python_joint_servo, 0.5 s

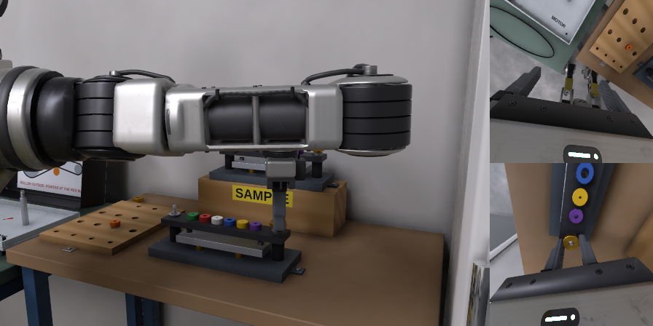R joints 76 99 -77 123 -89 88 -70, 297 -420 78, 0 0 -100, 100 6 0, 29. L joints 121 46 -94 112 -63 99 -113, 367 168 244, 0 0 -100, 0 -100 0, 110. Torso joints 399. Base. Camera -471 -427 347, 97 9 -21, 9 -100 0
right.servo_j([1.320, 1.724, -1.346, 2.142, -1.554, 1.527, -1.213])
right.gripper.move(0.029)
left.servo_j([2.112, 0.802, -1.644, 1.949, -1.102, 1.722, -1.970])
left.gripper.move(0.110)
torso.move(0.399)
base.move(0.000, 0.000, 0.000)

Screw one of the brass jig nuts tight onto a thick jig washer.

right.servo_j([1.260, 1.720, -1.288, 2.135, -1.541, 1.527, -0.013])
right.gripper.move(0.000)
